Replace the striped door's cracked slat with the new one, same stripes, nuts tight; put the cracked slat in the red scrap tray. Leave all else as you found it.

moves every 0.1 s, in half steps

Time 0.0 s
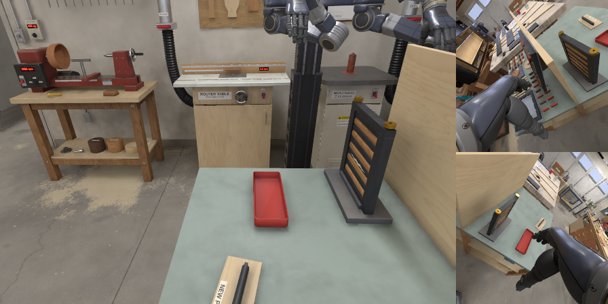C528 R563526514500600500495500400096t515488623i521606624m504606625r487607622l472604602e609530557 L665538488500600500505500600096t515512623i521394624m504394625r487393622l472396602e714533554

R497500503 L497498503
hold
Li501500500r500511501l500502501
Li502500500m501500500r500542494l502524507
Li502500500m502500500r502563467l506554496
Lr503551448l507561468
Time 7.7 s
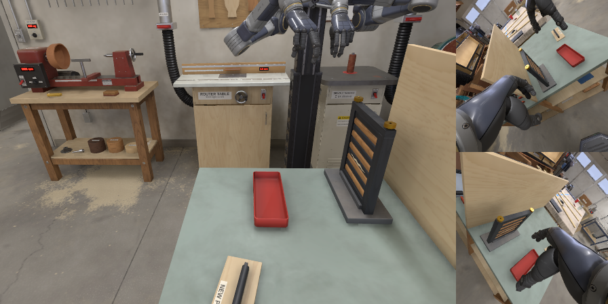C528 R560537483500600500538500407096t515488623i523606624m506606625r490540567l479539560e509531554 L602541529500600500505500600041t515482624i523425625m506425625r490460566l479461559e679495535

L438502512e430496490
L459502510
L482500507
L497500503
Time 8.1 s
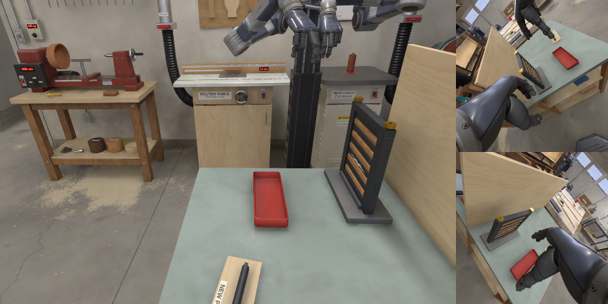C528 R560537483500600500538500407096t515488623i523606624m506606625r490540567l479539560e509531554 L592542531500600500505500600041t515482624i523425625m506425625r490460566l479461559e667495533

hold
hold
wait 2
L504498505
hold
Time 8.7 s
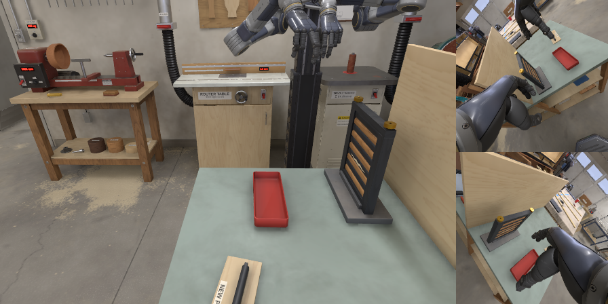C528 R560537483500600500538500407096t515488623i523606624m506606625r490540567l479539560e509531554 L592542531500600500505500600041t515482624i523425625m506425625r490460566l479461559e668495533

hold
hold
L503498503 B502498502
B507493510
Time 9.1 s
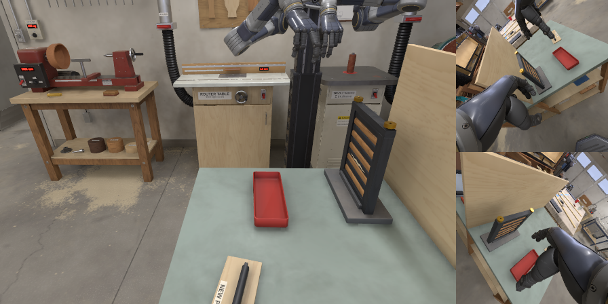C528 R561537482500600500538500407096t515488623i523606624m506606625r490540567l479539560e509531554 L592541531500600500504500600041t515482624i523425625m506425625r490460566l479461559e668495533

B515486520
B524478531
B532472540
B538467548
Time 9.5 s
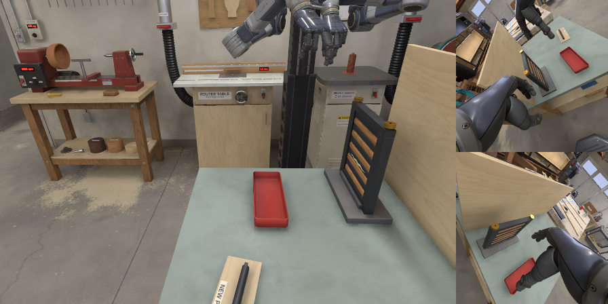C528 R565536470500600500546500411096t515488623i523606624m506606625r490540567l479539560e507531536 L592541521500600500496500600042t515482624i523425625m506425625r490460566l479461559e667495529

B543462553
B547459558
B550458562
B550458563
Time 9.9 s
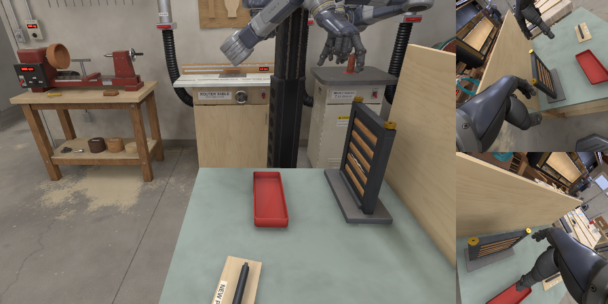C528 R576537440500600500562500422096t515488623i523606624m506606625r490540567l479539560e506531499 L593542496500600500476500597042t515482624i523425625m506425625r490460566l479461559e665495520

B549459562
B547460559
B543463554
B538467548
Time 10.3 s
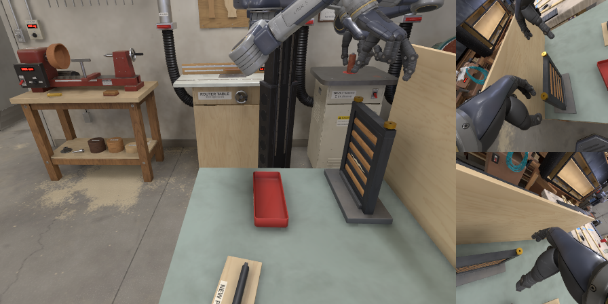C528 R591537419500600500574500433096t515488623i523606624m506606625r490540567l479539560e513531462 L598542477500600500461500592042t515482624i523425625m506425625r490460566l479461559e666495512

B532472540
B524478531
B516485521
B508492511
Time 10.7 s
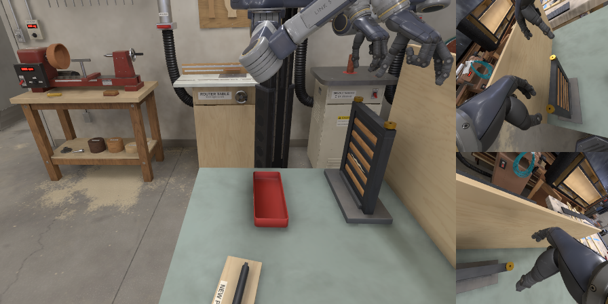C528 R601537407500600500580500440096t515488623i523606624m506606625r490540567l479539560e520531442 L603542465500600500452500588042t515482624i523425625m506425625r490460566l479461559e667495507

hold
hold
hold
hold
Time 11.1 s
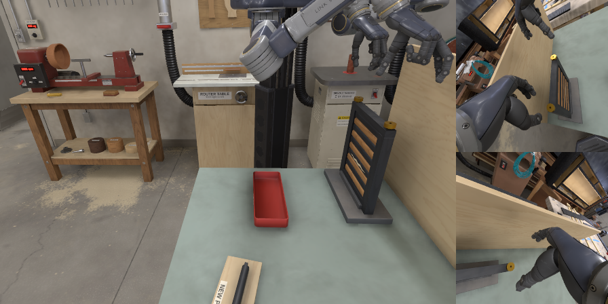C528 R601536408500600500581500441096t515488623i523606624m506606625r490540567l479539560e520531442 L603541466500600500452500588042t515482624i523425625m506425625r490460566l479461559e667495507

hold
R499514498500498500500t500505501i500492501m500495500 L499518496500502500500
R495530504500496500500t500512501i500485501m500488500 L499538496500504500500
R491548505500494500500t500511501i501486501m500488500 L496556495500508500500
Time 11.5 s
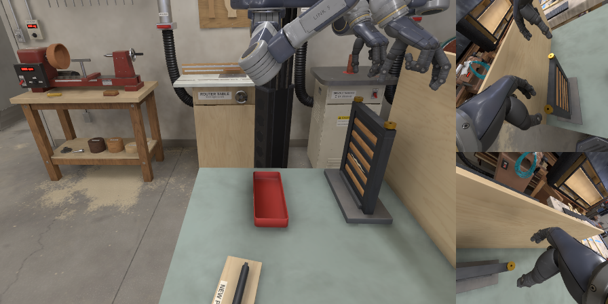C528 R601541407500600500582500442085t515496624i523594626m506598625r490540567l479539560e519533442 L603547464500600500454500589042t515482624i523425625m506425625r490460566l479461559e667497506

R490562503500492500500t500513500i501489500m500488500 L495566491500508500500e505534493
R490568500500492500500t500512500i500489500m500488500 L495558491500506500500e503528495
R490564500498494501500t500512500i500489500m500488500 L498540494498504501500e503520497
R493550501498494501500t500513500i500490500m500488500 L499520498
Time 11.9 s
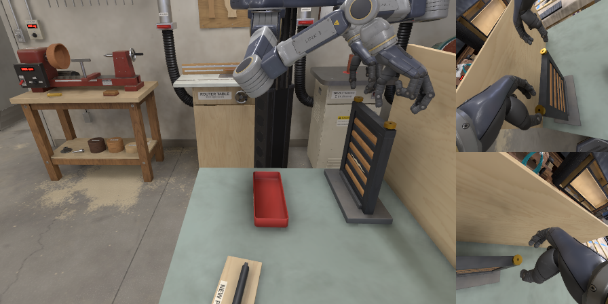C528 R599556407500600500585500447056t515510624i524580626m506583625r490540567l479539560e516543446 L602558462500600500458500591042t515482624i523425625m506425625r490460566l479461559e667503505

R494532502500496500500i500495500m500495500
R498514504t500503500i500496500m500495500
R501502504t500502500m500496500 L501498504
Rt500508499i499494499m500494499r500500498l500500499
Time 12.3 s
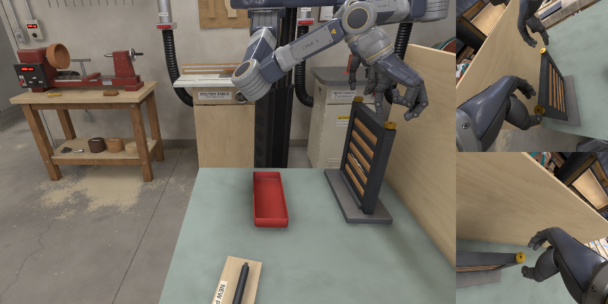C528 R598559407500600500585500448044t515517624i524575626m506576625r490540567l479539560e514546448 L602559462500600500458500591042t515482624i523425625m506425625r490460566l479461559e667504505

Rt500502500i500500499m500498500r500500499
Ri500501500
hold
Rl500500501
R501498504
hold
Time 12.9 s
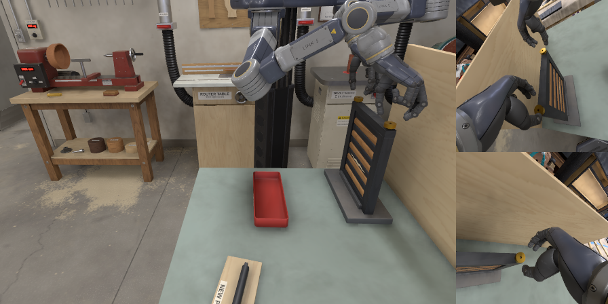C528 R598559407500600500585500448041t515519624i524575625m506575625r490540566l478539560e514546448 L602559462500600500458500591042t515482624i523425625m506425625r490460566l479461559e667504505

hold
R507510512t500504500i500496500m500496500 L506512511500502500500t500496500i500504500m500503500
R512524518t500507499m500497499l501500499 L510526515t500495500i500505500m500504500
R510532515t502525493i499488497m500488496r500500498l501501498 L508532514m500504500
